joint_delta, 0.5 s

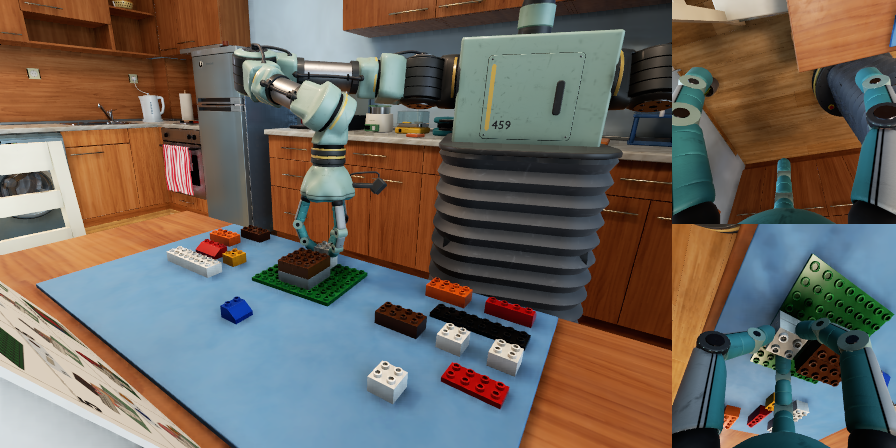R joints 102 70 -118 132 -127 88 -129, 352 -327 803, 4 -1 -100, 97 -23 4, 27, tips 0 -18 144, 20 10 145, -20 11 145. L joints 112 50 -96 95 -118 124 -87, 496 301 1010, 0 0 -100, 0 -100 0, 142, tips 0 82 147, 71 -41 147, -71 -41 147. Torso joints 274. Base. Camera 945 -98 1050, -90 -32 -31, -34 94 0

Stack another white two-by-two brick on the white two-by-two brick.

R492493482491494476511485t500519489i470485480m530484480 L496498500498499498500500 T502 B500500500
